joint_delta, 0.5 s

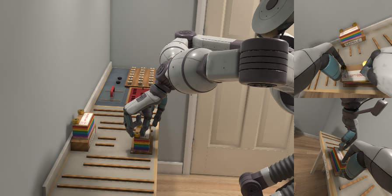R joints 125 38 -94 123 51 -42 49, 644 118 68, 13 25 -96, 56 78 28, 17, tips 21 32 153, 23 83 154, 8 55 93. L joints -18 127 48 125 64 -67 97, 693 232 75, -3 -5 -100, -94 -34 5, 8, tips 23 -38 153, 24 -76 155, 9 -56 78. Torso joints 283. Base. Camera 616 1489 681, 3 -94 -35, -100 -5 4

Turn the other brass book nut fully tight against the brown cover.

R501496496497505495498498t500500500i500497499m500500500 L503489497497504525456492t501476492i504524491m500500500 B500500500
